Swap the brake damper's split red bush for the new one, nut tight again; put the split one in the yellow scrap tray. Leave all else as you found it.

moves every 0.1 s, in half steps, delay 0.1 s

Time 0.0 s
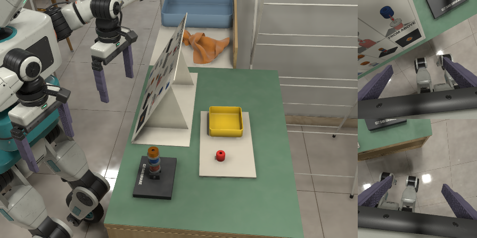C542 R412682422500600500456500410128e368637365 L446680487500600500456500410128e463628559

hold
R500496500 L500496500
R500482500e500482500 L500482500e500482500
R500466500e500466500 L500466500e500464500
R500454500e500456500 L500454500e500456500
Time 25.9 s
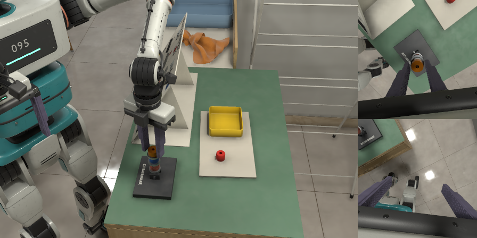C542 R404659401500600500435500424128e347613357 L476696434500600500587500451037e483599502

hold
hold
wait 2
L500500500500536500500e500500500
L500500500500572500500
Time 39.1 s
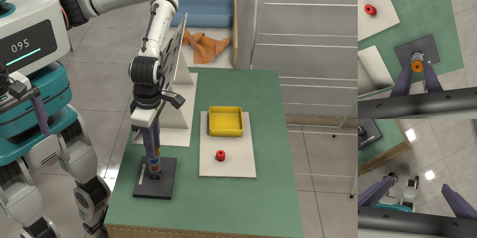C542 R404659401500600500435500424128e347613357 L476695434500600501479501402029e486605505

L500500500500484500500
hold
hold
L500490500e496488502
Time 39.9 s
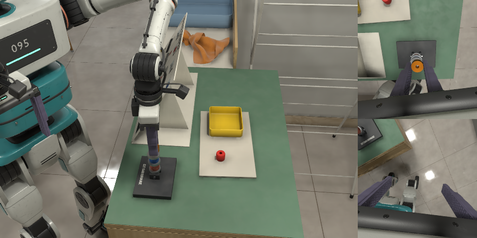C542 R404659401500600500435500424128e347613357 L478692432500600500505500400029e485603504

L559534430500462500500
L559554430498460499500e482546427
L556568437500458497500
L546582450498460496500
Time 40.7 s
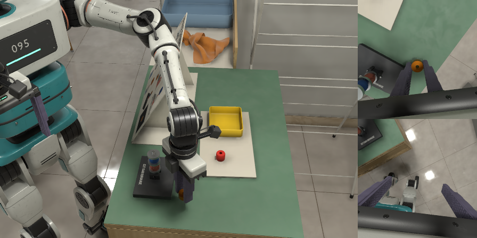C542 R404659401500600500435500424128e348613357 L497716409499600501558501419029e477626477

L501534498498494499525
L500514500
hold
hold
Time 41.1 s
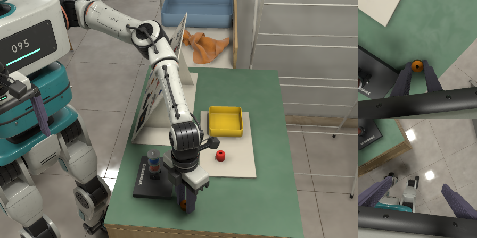C542 R404659401500600500435500424128e347613357 L498724408500600500565500424029e476632476

hold
hold
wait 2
L500486500e500484497
L500468500
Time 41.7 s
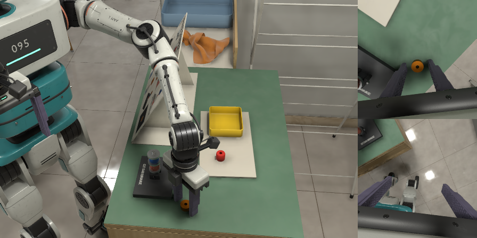C542 R404659401500600500435500424128e347613357 L498724408500600500564500424054e476632476

L499442502
L494424508
L489412514
L480414522e511434534
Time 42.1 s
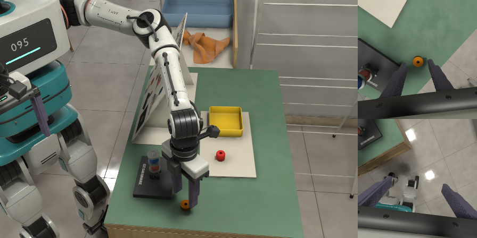C542 R404659401500600500435500424128e347613357 L498713409500600499564500424054e478623479

L471420533e510430542
L462428544
L453440555
L447456562
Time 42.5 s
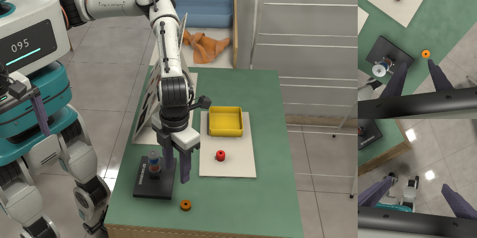C542 R404659401500600500435500424128e347613357 L492695416500600499564499424054e481608488

L443474567e506456559
L444492566
L455512549
L473524530
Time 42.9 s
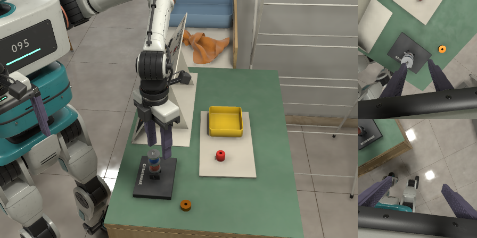C542 R404659401500600500435500424128e347613357 L480688430500600499564499424054e482598502

L489518514
L496506505
hold
hold
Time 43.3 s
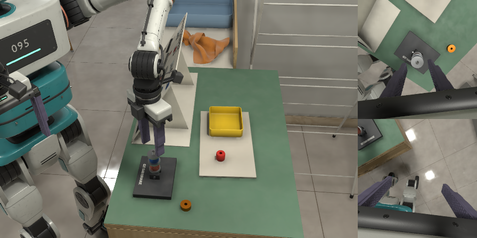C542 R404659401500600500435500424128e347613357 L476692434500600500564500424054e483599505

L501514498
L501530498
L500546500
L500554500
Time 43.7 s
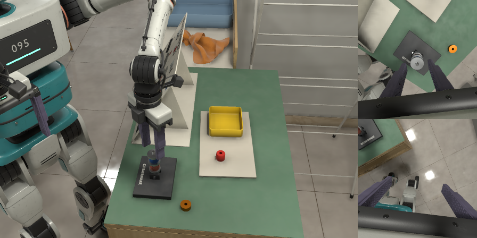C542 R404659401500600500435500424128e347613357 L476696434500600500564500424054e484600504

L500550500
L500536500
L500518500
hold
